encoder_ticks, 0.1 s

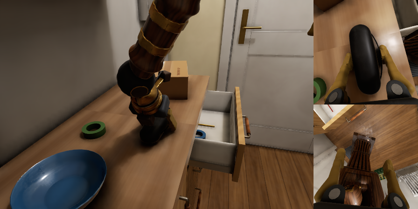R joints 131 11 74 102 128 78 -100, 365 12 409, 0 0 -100, 0 -100 0, 100. L joints 134 46 -16 86 32 -38 -117, 478 488 195, 41 -40 -82, -70 -72 0, 69. Torso joints 427. Camera 60 688 486, 81 -38 -45, -45 -89 -4
3538,2175,2889,3203,3503,2931,913,100,3571,2577,1865,3026,2410,1616,718,69,427

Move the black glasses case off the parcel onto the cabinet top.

3538,2175,2889,3203,3503,2931,913,100,3569,2577,1867,3026,2411,1616,718,100,427
